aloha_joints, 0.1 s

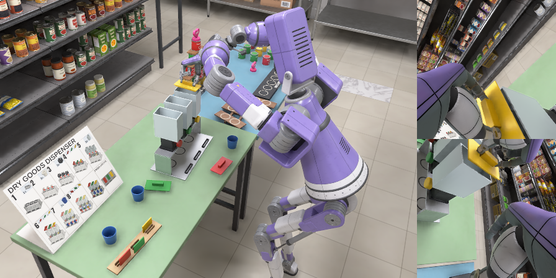R joints 149 60 -110 100 97 -52 -22, 587 -241 311, 32 -22 -92, 57 82 0, 38, tips 15 10 125, 15 83 126, 6 44 74, -10 40 66. L joints 144 -2 -101 68 72 -94 64, 602 -36 339, 1 38 -93, -100 -9 -5, 29, tips 15 -16 124, 15 -75 125, 7 -45 63, -10 -43 55. Torso joints 389. Base. Camera -162 1286 1248, 34 -70 -63, -89 -46 3
[2.508, -0.039, -1.762, 1.185, 1.262, -1.647, 1.121, 0.31, 0.015, -0.016, 0.124, 0.015, -0.075, 0.125, 0.007, -0.045, 0.063, -0.010, -0.043, 0.055, 2.608, 1.046, -1.923, 1.753, 1.687, -0.901, -0.376, 0.40, 0.015, 0.010, 0.125, 0.015, 0.083, 0.126, 0.006, 0.044, 0.074, -0.010, 0.040, 0.066, 0.389, 0.000, 0.000, 0.000]

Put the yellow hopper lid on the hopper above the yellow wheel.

[2.506, -0.038, -1.762, 1.188, 1.258, -1.645, 1.121, 0.15, 0.016, -0.030, 0.122, 0.017, -0.061, 0.122, 0.007, -0.045, 0.063, -0.010, -0.042, 0.056, 2.607, 1.046, -1.923, 1.753, 1.687, -0.901, -0.377, 0.40, 0.015, 0.010, 0.125, 0.015, 0.083, 0.126, 0.006, 0.044, 0.074, -0.010, 0.040, 0.065, 0.389, 0.000, 0.000, 0.000]
